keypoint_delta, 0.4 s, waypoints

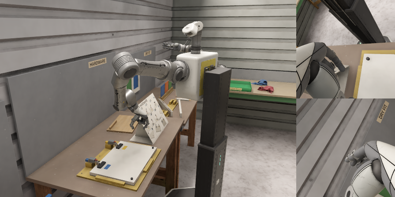R 161 188 2132, -97 -11 -23, -23 4 97, 104, tips 9 -10 133, 25 112 135, 7 113 135, -11 113 131. L -62 640 1360, -22 97 5, -90 -19 -40, 39, tips 13 -13 128, 16 -89 130, 7 -47 80, -11 -43 71. Base. Camera 809, 0 31 95, 100 0 0

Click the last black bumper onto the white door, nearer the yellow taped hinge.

R500500500499500500499500500 L458476442490490460485502483t500500500i500500500m500500500r500500500 B500500500
